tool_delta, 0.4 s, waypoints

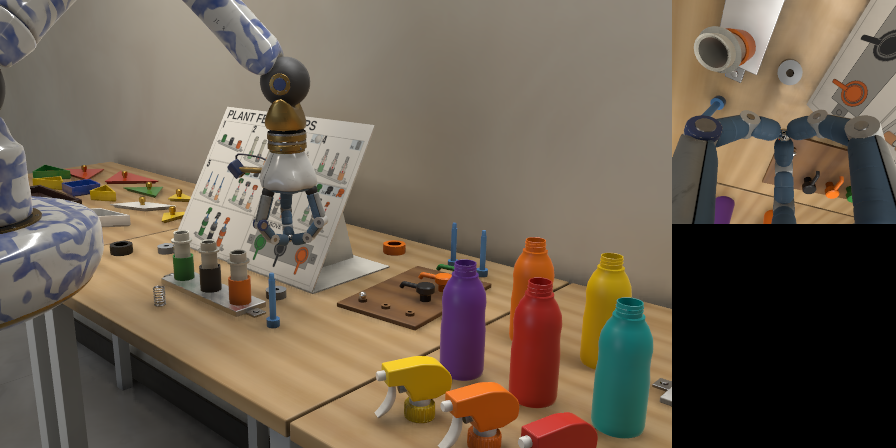R -75 337 1102, 0 100 1, 77 -1 64, 8, tips 0 -12 132, 11 6 132, -10 6 132. Base. Camera 435, 0 27 96, 100 1 0

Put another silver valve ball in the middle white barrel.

R582440483501500501492t500502499i496498497m505498497 B500500500
